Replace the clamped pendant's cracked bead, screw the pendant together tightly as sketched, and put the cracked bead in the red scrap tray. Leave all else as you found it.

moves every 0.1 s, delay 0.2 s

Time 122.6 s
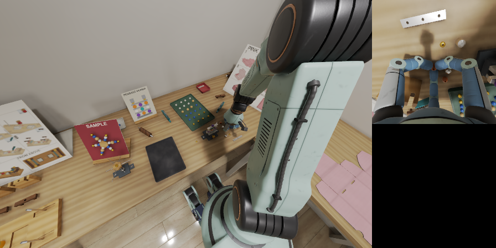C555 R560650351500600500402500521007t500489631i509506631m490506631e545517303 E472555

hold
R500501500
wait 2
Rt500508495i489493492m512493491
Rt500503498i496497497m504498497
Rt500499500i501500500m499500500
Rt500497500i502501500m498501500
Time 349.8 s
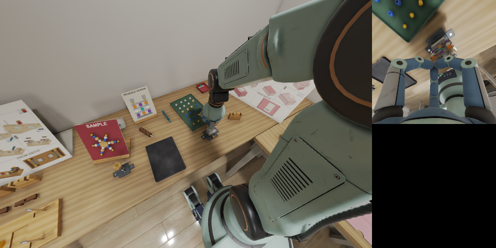C555 R528623338500600500562500421007t500489632i511505633m490506633e539505271 E472555

R501500500500512500500
hold
hold
Rt500506496i490494492m510494492
R500500500500496500500t500502499i497498498m504498498
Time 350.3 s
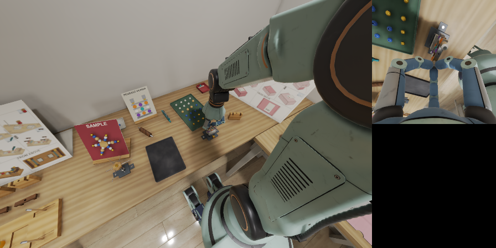C555 R528623338500600500536500407007t500489632i510506633m489506633e539505271 E472555

R500500500500477500500t500499500i501500500m499501500
R500500500500456500500t500497500i503502500m497502500
R500501500499446500500t500496500m497502500
R500501500499444500500i503502500
R500500500500444500500
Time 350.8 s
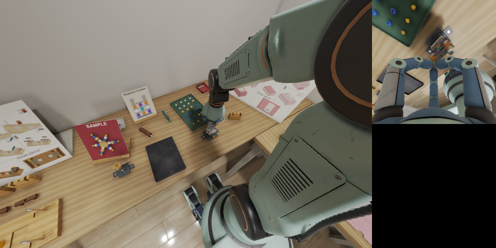C555 R528623338500600500579500439012t500486632i512507633m487507633e539505271 E472555

R500500500500444500500
R500500500500444500500i501500500
R500500500500444500500
R500500500499443500500m500500499
R500500500499444500500
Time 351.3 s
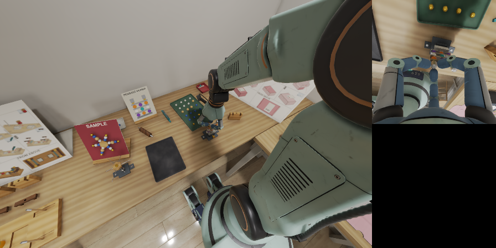C555 R528623338500600500592500538015t500485633i513508633m486507633e539505271 E472555

R500500500500444500500
R500500500500444500500
R500500500500444500500
R500500500499445500500
R500500500499444500500
